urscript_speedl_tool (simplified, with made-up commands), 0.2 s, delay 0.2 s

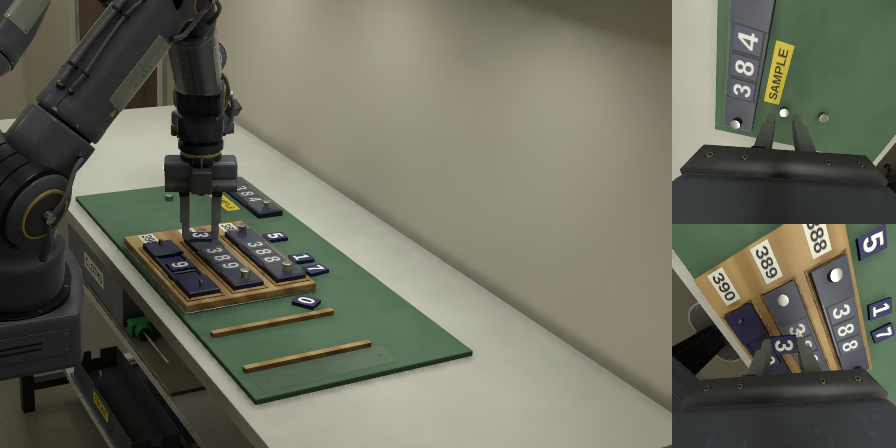R -180 652 1608, 1 100 0, 99 -1 15, 35. L -216 670 1952, 0 100 0, -78 0 -63, 24. Base. Camera 726, 2 36 93, 100 -6 0

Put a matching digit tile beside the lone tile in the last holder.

right: speedl(in_tool([-0.005, -0.055, 0.018, 0.00, -0.01, -0.55]), a=5)
right: rq_move(197)
left: speedl(in_tool([0.000, 0.000, 0.000, 0.00, 0.00, 0.00]), a=5)
left: rq_move(200)
set_base([0.000, 0.000, 0.00])
